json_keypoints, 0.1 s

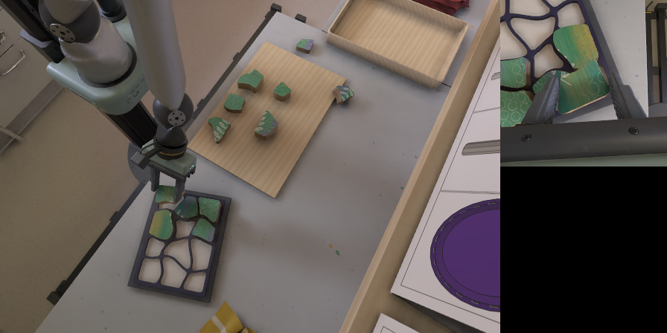R 397 -202 95, 7 -59 -81, -99 -11 0, 53. Camera 673 -229 758, -20 26 -94, 85 53 -3
{"arm": {"points": [389.0, -132.0, 191.7, 433.3, -198.5, 95.0, 360.4, -206.5, 94.9]}}

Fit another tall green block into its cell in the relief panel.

{"arm": {"points": [385.8, -136.3, 176.8, 419.0, -209.2, 82.5, 358.3, -211.7, 82.5]}}
